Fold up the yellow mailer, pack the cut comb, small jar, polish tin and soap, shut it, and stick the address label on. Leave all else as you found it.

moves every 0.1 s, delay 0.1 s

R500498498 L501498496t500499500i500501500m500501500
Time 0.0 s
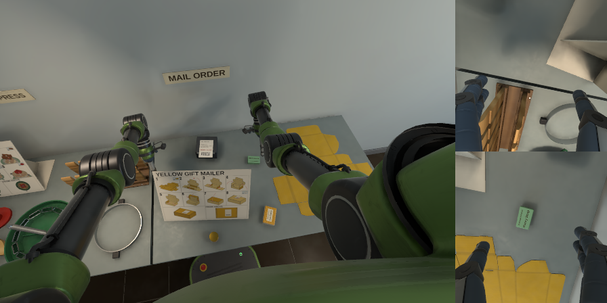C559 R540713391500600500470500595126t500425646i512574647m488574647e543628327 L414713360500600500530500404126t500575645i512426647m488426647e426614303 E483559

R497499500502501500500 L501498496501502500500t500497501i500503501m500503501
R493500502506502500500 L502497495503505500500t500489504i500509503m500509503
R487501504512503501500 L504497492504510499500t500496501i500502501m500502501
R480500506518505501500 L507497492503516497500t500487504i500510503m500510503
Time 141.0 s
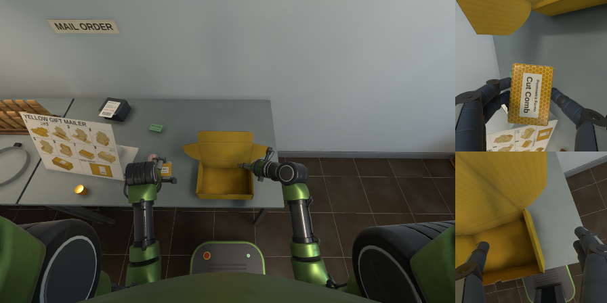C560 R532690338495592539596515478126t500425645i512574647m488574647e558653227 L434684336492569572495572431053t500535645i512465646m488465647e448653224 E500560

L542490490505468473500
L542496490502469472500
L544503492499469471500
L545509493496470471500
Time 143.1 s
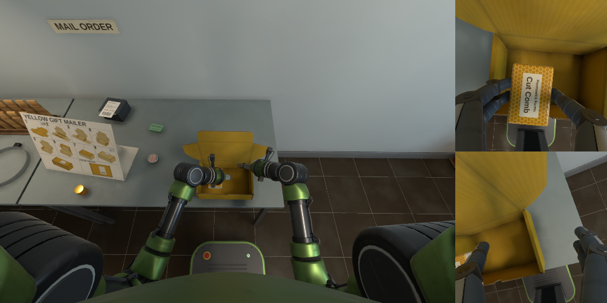C560 R532690338495592539596515478126t500425645i512574647m488574647e558653227 L488701332500594534600500498053t500535645i512465646m488465647e441654233 E500560

L501549498
L500549498
L500544499
L499533499
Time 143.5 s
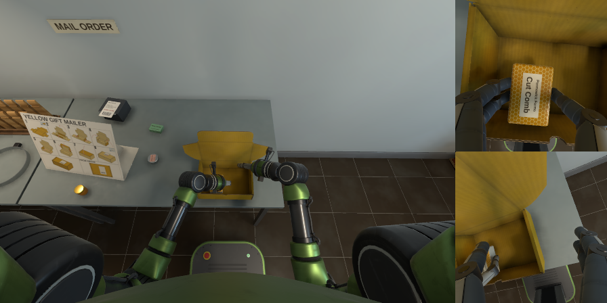C560 R532690338495592539596515478126t500425645i512574647m488574647e558653227 L489716332500594534600500498053t500535645i512465646m488465647e441654233 E500560

L499523499t500490498i500509499m500508498
L500512499t500497500i500503500m500503500
Lt500501500i500499500m500499500
Lt500502500i500498500m500498500
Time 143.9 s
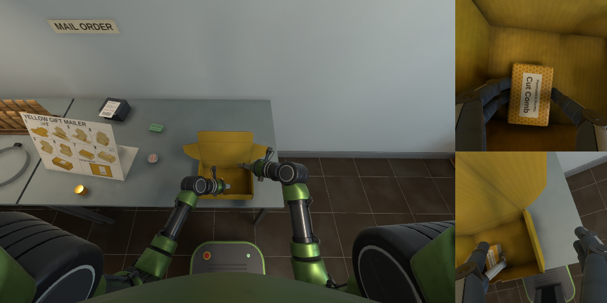C560 R532690338495592539596515478126t500425645i512574647m488574647e558653227 L489725332500594534600500498055t500536645i512464647m488464647e442654234 E500560

Lt500503500i500497500m500497500
Lt500504500i500496500m500495500
Li500497500
Lm500496500
Lm500496500
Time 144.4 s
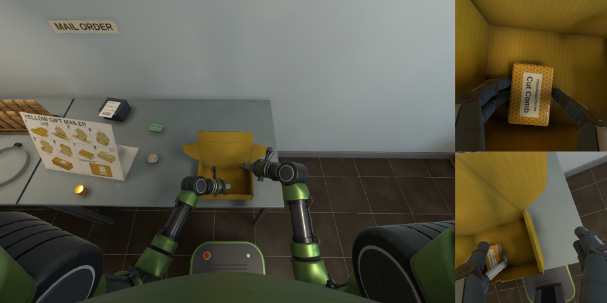C560 R532690338495592539596515478126t500425645i512574647m488574647e558653227 L489725332500594534600500498063t500540645i512460647m488460647e442654234 E500560

hold
hold
R505497500501501499500 L500492499
R511495500503502499500 L500483499
R516493501504503499500 L500467499t500501500m500501500
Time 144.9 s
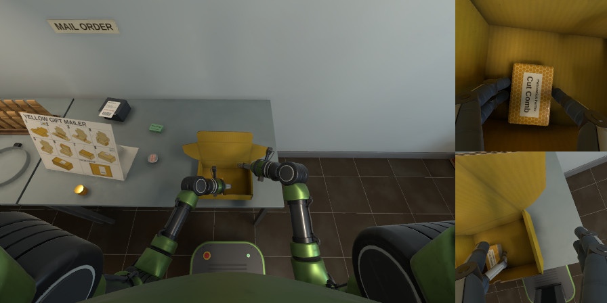C560 R533690338496592540596514478126t500425645i512574647m488574647e558653227 L489724332500594534600500498065t500541645i512460647m488457647e442654234 E500560

R516493501504504499500 L499455499t500500501i500501500m500503500
R512494501 L494447499500499499500t500500501
L487446500499498499500t500499500
L474454502499495498500
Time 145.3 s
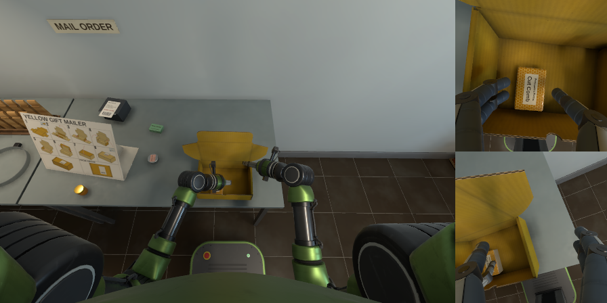C560 R538688339498590544596514474126t500425645i512574647m488574647e556653225 L488708332501594534600500499064t500541646i512460647m488459647e441654232 E500560

L461465504499493498500m500501500
L447479505499490498500
L439487507500488499500t500501500
L434494507500486500500
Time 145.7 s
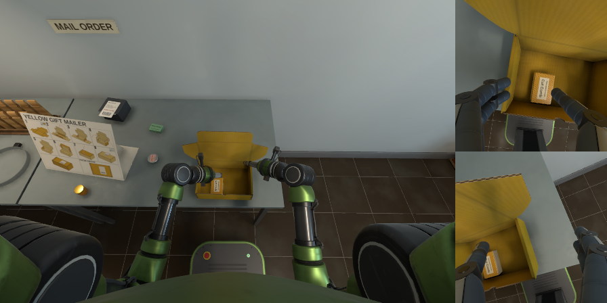C560 R538688339498590544596514474126t500425645i512574647m488574647e556653225 L476697334501594533600497506063t500540646i512461647m488460647e443654230 E500560

L432497508501485501500
L431501507501485502500
L431503506502484502500
L431505504502484503500
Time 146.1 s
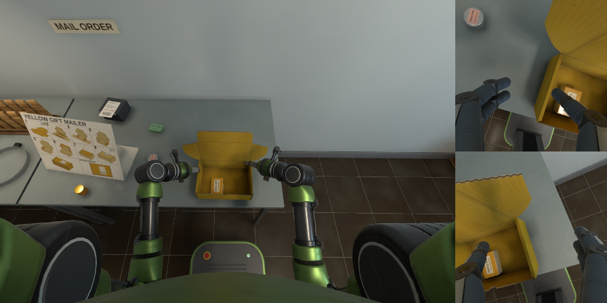C560 R538688339498590544596514474126t500425645i512574647m488574647e557653225 L450696337495594533597497525063t500541646i512461647m488460647e449654229 E500560

L430506503502484503500
L430507501501485503500
L431508499501485503500
L431508497501485504500
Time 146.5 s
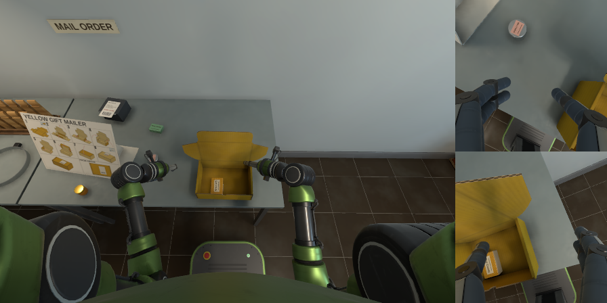C560 R538688339498590544596514474126t500425645i512574647m488574647e557653225 L428697338488593533591498540063t500541646i512461647m488460647e452654233 E500560

L431509495501485504500
L431508494501485504500
L431509493501485504500
L431508492502486504500
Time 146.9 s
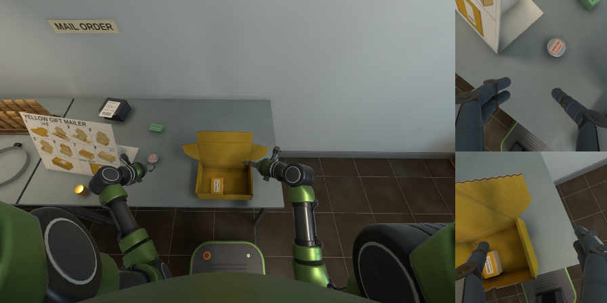C560 R538688339498590544596514474126t500425645i512574647m488574647e557653225 L404700337479592532583500556063t500541646i512461647m488460647e451655239 E500560

L431508490502486504500
L432507489502487503500
L432506489502487503500
L432505489502488503500
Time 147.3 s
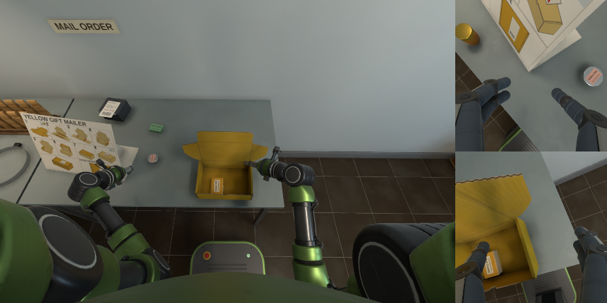C560 R538688339498590544596514474126t500425645i512574647m488574647e557653225 L380703334470591529572501569063t500541646i512461647m488460647e446655246 E500560

L432503489502488503500
L432501489502488503500
L432499490502488503500
L434498492502489503500
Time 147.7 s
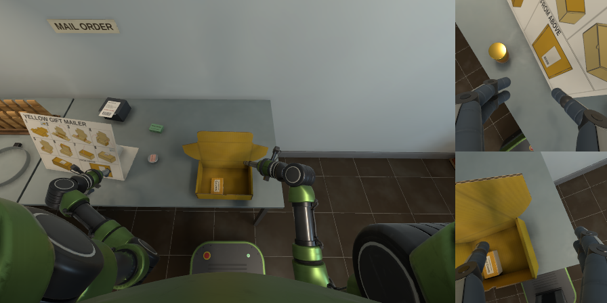C560 R539688339498590544596514474126t500425645i512574647m488574647e557653225 L356705330464589527562501579063t500541646i512461647m488460647e436655253 E500560

L439496494503491503500
L451495496503493503500
L465495497502495502500
L482496498
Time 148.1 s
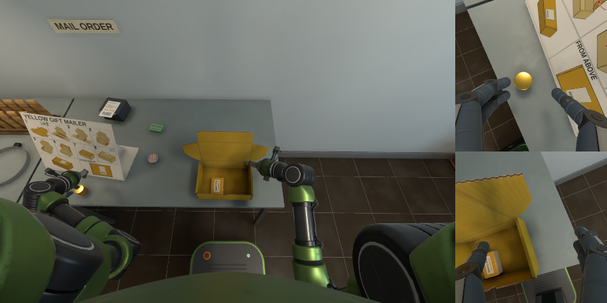C560 R539688339499590544596514474126t500425645i512574647m488574647e557653225 L332704328458587525551500586063t500541646i512461647m488460647e422651259 E500560

L493497498
hold
hold
hold
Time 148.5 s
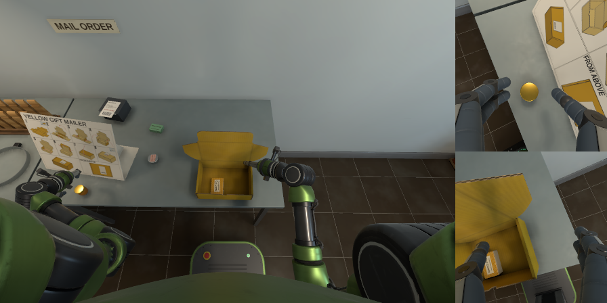C560 R539688339499590544596514474126t500425645i512574647m488574647e557653225 L329704328457587525550500587063t500541646i512461647m488460647e421651259 E500560

hold
hold
R502499498 L501498499
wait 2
R501499499
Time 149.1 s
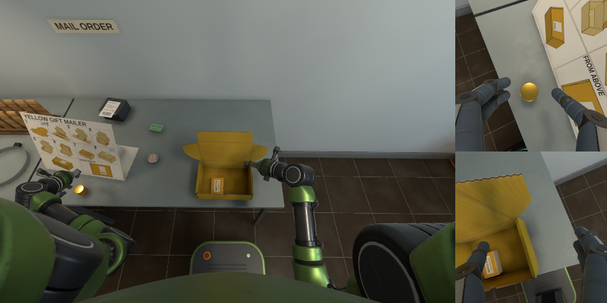C560 R539687339499590544596514474126t500425645i512574647m488574647e557653224 L329703328457587525550500587063t500541646i512461647m488460647e421651259 E500560

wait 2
L501508499t500497500i500502500m500502500
L501519498t500494500i500505500m500505500
L500530498t500498500i500502500m500502500
L500535497t500494499i500505499m500505499
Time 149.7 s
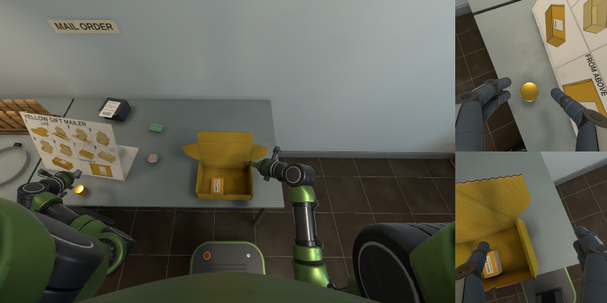C560 R539687339499590544596514474126t500425645i512574647m488574647e557653224 L329706328457587525550500587059t500538646i512462647m488462647e421651259 E500560

L500536498t500498500i500501500m500501500
L501534498t500493499i500505500m500505500
L501527499t500501500i500500501m500501500
L501520499
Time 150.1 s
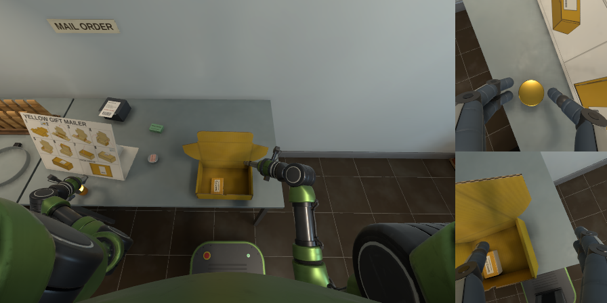C560 R539687339499590544596514474126t500425645i512574647m488574647e557653224 L329719327457587525550500587051t500534645i512466646m488465646e419650260 E500560

L501511499m500499500
L502505499
hold
Lt500496500i500505499m500504500
